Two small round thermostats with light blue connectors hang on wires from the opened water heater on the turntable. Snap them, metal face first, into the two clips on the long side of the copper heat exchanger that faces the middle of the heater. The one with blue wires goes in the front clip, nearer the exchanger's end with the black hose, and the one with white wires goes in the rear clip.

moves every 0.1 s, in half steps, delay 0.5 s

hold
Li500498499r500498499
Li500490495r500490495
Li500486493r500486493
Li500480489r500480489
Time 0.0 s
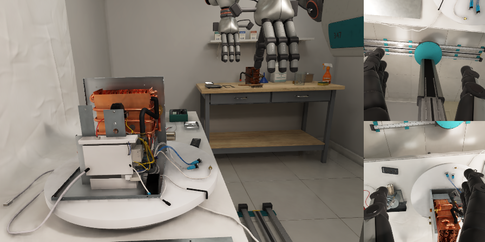C515 R546501497500600500503500400126t500425645i523574647m500574647r477574647e595400550 L551504393500600500497500600126t500576645i523426647m500426647r477426647e552455311

Li500485491r500485491
Li500487491r500487491
Li500491492r500491492
hold
Li500496497r500496497
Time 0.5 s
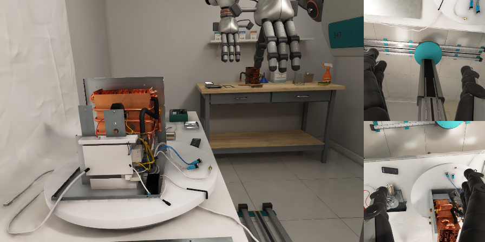C515 R546501497500600500503500400126t500425645i523574647m500574647r477574647e595400550 L551504393500600500497500600126t500576645i523416642m500426647r477416642e552455311

Ri500503499r500503499
Ri500511495r500511495
Ri500517491r500517491
Ri500521487r500521487
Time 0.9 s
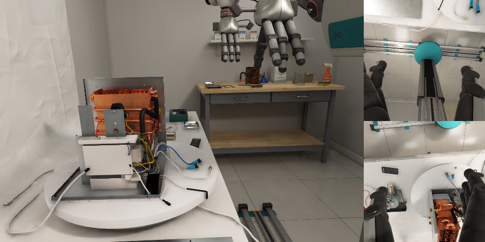C515 R546501497500600500503500400126t500425645i523574647m500574647r477574647e595400550 L551504393500600500497500600126t500576645i523400631m500426647r477400631e552455311

Ri500517489r500517489
Ri500512492r500512492
Ri500507494r500507494
Ri500504497r500504497
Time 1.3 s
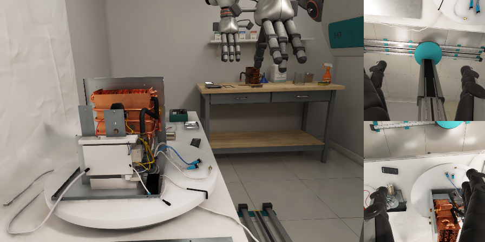C515 R546501497500600500503500400126t500425645i523580644m500574647r477580644e595400550 L551504393500600500497500600126t500576645i523397629m500426647r477397629e552455311

hold
B500498494
B500494479
B500489461
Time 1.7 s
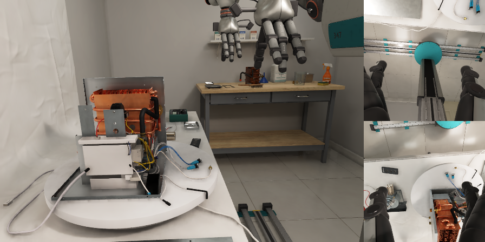C515 R546501497500600500503500400126t500424645i523600632m500574647r477600632e595400550 L551504393500600500497500600126t500576645i523397629m500426647r477397629e552455311

B500485449
B501484447
B502486456
B501492472
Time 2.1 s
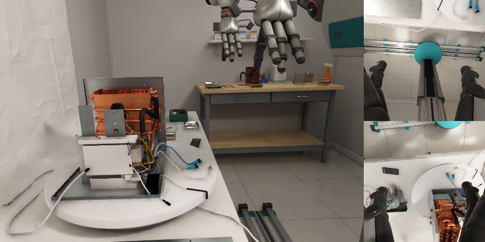C515 R547501498500600500502500400126t500424645i523603629m500574647r477603629e595400550 L551504394500600500498500600126t500576645i523397629m500426647r477397629e551455311

hold
hold
hold
hold
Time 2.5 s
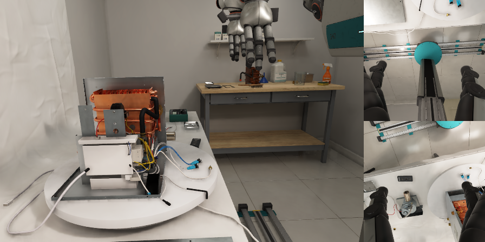C515 R560501520500600500487500401126t500424645i523603629m500574647r477603629e614400562 L548504417500600500513500599126t500576645i523397629m500426647r477397629e537456332

hold
hold
hold
hold
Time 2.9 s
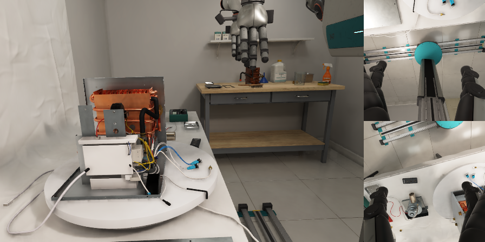C515 R563501523500600500484500401126t500424645i523603629m500574647r477603629e621400566 L548504420500600500516500599126t500576645i523397629m500426647r477397629e532455340

hold
hold
hold
R500500503496502501500
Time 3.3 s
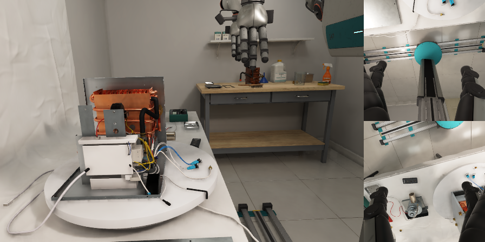C515 R563501524500600500484500401126t500424645i523603629m500574647r477603629e621400566 L548504421500600500516500599126t500576645i523397629m500426647r477397629e533456340

R497498497490506504500e515506508
R492492491482510507500e525508513
R485486486474514512500e537516521
R478482484465520517500e548524527
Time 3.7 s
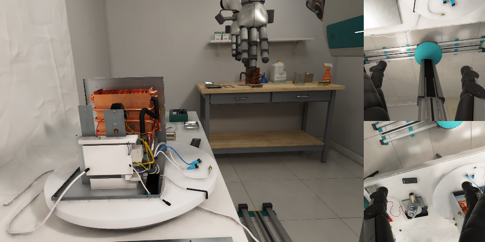C515 R563501523500600500484500401126t500424645i523603629m500574647r477603629e621400566 L548504420500600500516500599126t500576645i523397629m500426647r477397629e533455340

R468476488457524521500e557534532
R457466493451530526500e564546537
R445456500448536532500e569560540
R432448514444542536500e569574540
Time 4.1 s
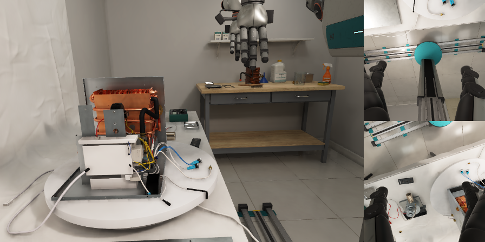C515 R562500522497600493480492402126t500424645i523603629m500574647r477603629e624401568 L548504421500600500516500599126t500576645i523397629m500426647r477397629e533456340

R424446532442548540500e567588540
R418450555442556540500e563602538
R417466578441562536500e547618533
R420492594441566527500e531630526
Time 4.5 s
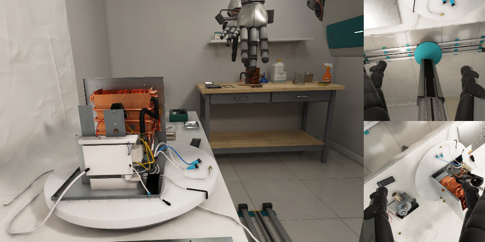C515 R553493519474589461465454419126t500424645i523602629m500574647r477602629e635408574 L548504421500600500516500599126t500576645i523397629m500426647r477397629e533456340

R425530597447568515500e516638521
R429576583451566498500
R434620549455560481500
R440656504463550466500e438638493
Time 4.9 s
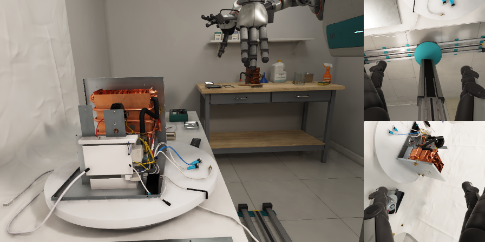C515 R535481527435555447460416463126t500424645i523602629m500574647r477602629e649426583 L548504421500600500516500599126t500576645i523397629m500426647r477397629e533455340

R446658462478534456500e413620483
R453634443492520448500e400592476
R467614423500508442500e390564471
R479588412494502439500e386538469
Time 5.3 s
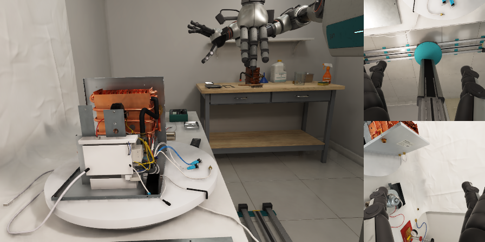C515 R519491548411533469460411520126t500424645i523602629m500574647r477602629e652454587 L548504421500600500516500599126t500576645i523397629m500426647r477397629e533455340

R480556425476516439500e389512470
R474528446462536441500e400488473
R476508454461546443500e405470474
R487500448467542444500e411464471
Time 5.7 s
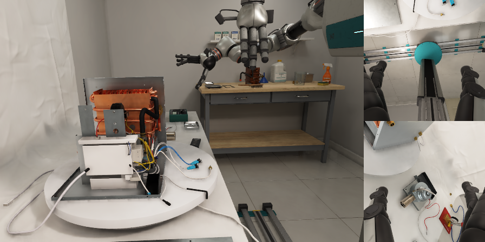C515 R508523540422559481439433542126t500424645i523602629m500574647r477602629e636480584 L548504421500600500516500599126t500576645i523397629m500426647r477397629e533455340

R500494436476532444500e414456468
R513486433484524445500e420454466
R518478439492520448500e427448465
R521472448496518453500e436444466
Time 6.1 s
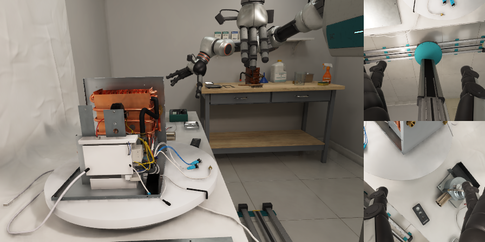C515 R504535525450583475427476564126t500424645i523602629m500574647r477602629e612484578 L548504421500600500516500599126t500576645i523397629m500426647r477397629e533455340

R523466456500516457500e444444466
R525466465504514462500e454448468
R526468469505508466500e460452469
R529476472506502471500e468462472
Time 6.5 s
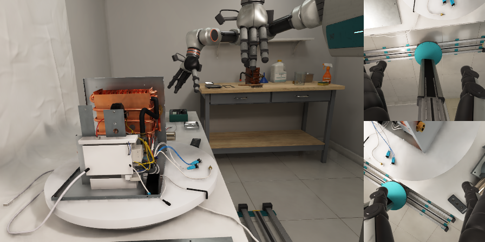C515 R505533511481593469444516581126t500424645i523602629m500574647r477602629e594475571 L548504421500600500516500599126t500576645i523397629m500426647r477397629e533456340

R530484477509496477500e473468475
R527490482508494482500e477474480
R521494490505494488500e487482485
R512496495502496493500
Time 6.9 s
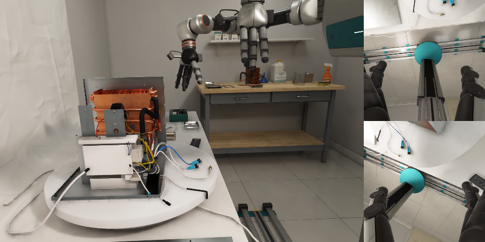C515 R511526502506595470461530587126t500424645i523602629m500574647r477602629e582463564 L548504421500600500516500599126t500576645i523397629m500426647r477397629e533455340

hold
hold
hold
hold
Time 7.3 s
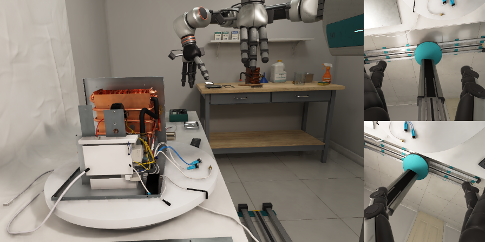C515 R518523498522595476465531588126t500424645i523602629m500574647r477602629e576455559 L548504421500600500516500599126t500576645i523397629m500426647r477397629e533455340

R489510502t500504500m500496500 L488518513500494500500t500496500m500505500
R478520506t500510500m500490500 L477534525500490500500t500490500m500510500
R473524508t500512500m500488500 L472540532500488500500t500488500m500512500
R474522507t500510500m500489500 L472542532500488500500t500490500m500511500
R485512505t500508499m500489499 L475542529500488500500t500492500m500511500
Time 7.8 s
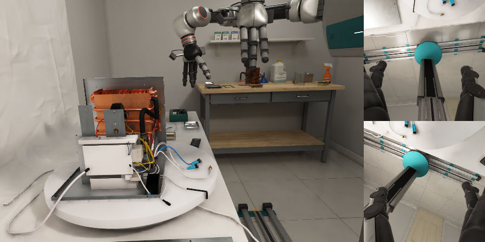C515 R519522497524594477464531588126t500424645i523602629m500574647r477602629e575454558 L548504421500600500516500599126t500576645i523397629m500426647r477397629e533456340

Rt500507500m500489500 L477542528501488502500t500493500m500511500
Rt500506500m500489500 L477540525501488502500t500494500m500511500
R502500499t500507500m500488500 L478542527501488502500t500494499m500511499
Rt500507500m500488500 L477544528501486502500t500493499m500511495
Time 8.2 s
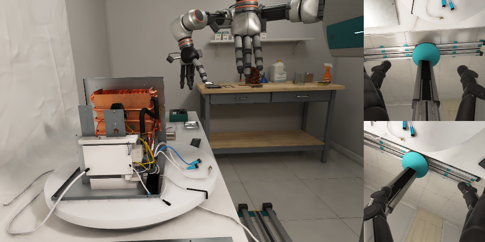C515 R515526498525594477464531588114t500433645i523602629m500565647r477602629e573456555 L544510425500600500510500600114t500567646i523397629m500435647r477397629e532459344

Rt500508500m500488500 L475544527500486500500t500492499m500512490
Rt500509500m500488500 L477546525500488500500t500491500m500513485
Rt500509500m500488500 L480546526501488502500t500491498m500511488
Rt500509500m500488500 L480546523501488502500t500491495m500510493
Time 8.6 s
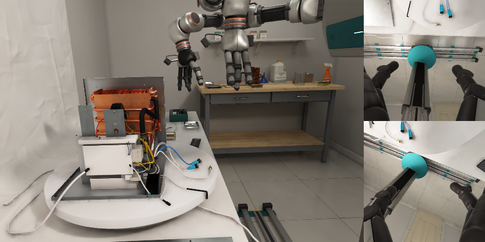C515 R513527499524594477464531588093t500441645i523602629m500552647r477602629e572457554 L539519432501600500501500600093t500559646i523397629m500448647r477397629e531464349

Rt500509499m500488500 L478544524501488502500t500491492m500510498
Rt500509500m500488500 L478546524501488502500t500490489m500505500
Rt500510500m500493500 L480548523501488502500t500488488m500505500
Rt500512500m500494500 L481548521501486502500t500490491m500504500
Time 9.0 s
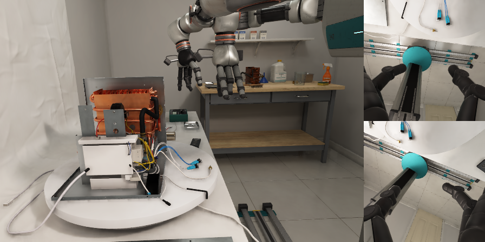C515 R513527499524594477464531588071t500449646i523602629m500538647r477602629e572457554 L533530438501600499491501600069t500551645i523397629m500464637r477397629e531469355

Rt500512500m500496500 L481548521501486502500t500492495
Rt500513500 L481548521500488500500t500494499
Rt500513500 L481550521500488500500t500494500
Rt500504499m500494498 L481550521500486503500t500497500
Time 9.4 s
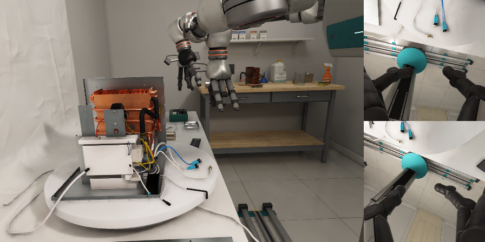C515 R513527499524594477464531588048t500458645i523602629m500524647r477602629e572457554 L529540443501600500481500598046t500539638i523397629m500476631r477397629e531475360

Rt500512496i500498502m500481492r500498502 L485550519500488503500t500494498i500502501m500507497r500501501
Rt500504500i500500499m500501500r500500499 L485548519501492502500t500499500i500501500m500501500r500501500
Rt500509497i500499501m500492497r500499501 L486548517501496502500t500498500m500503499
Rt500500501i500501499m500510504r500501499 L486546515501496502500t500499501i500498499m500497501r500499499
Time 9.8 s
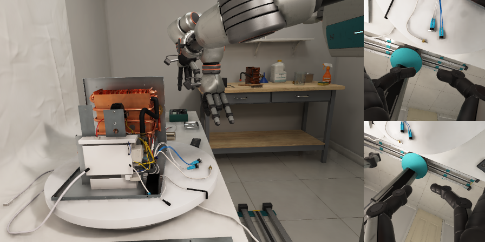C515 R513527499524594477464531588029t500471645i523602629m500518647r477602629e572457554 L524551448501600500472500596031t500528629i523397629m500479631r477397629e532481366

Rt500499501i500503497r500503497 L488544513r500496496
Ri500502498m500508503r500502498 L488542513501498502500r500496496
Ri500502498r500502498 L489542512500496500500t500499500r500496497
Ri500503497r500503497 L491538511r500498498
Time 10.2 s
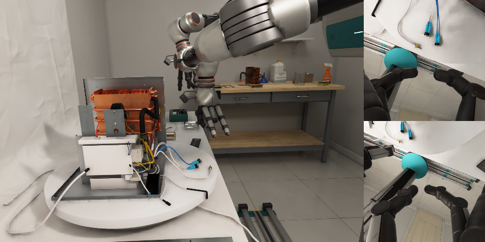C515 R513527499524594477464531588008t500481644i523602630m500507643r477602630e572457554 L521562452501600500463501593023t500523628i523399630m500483629r477398630e534486372

L492536509501498502500r500497497
L492536509501498502500r500499499
L492534509
L494532508501498502500
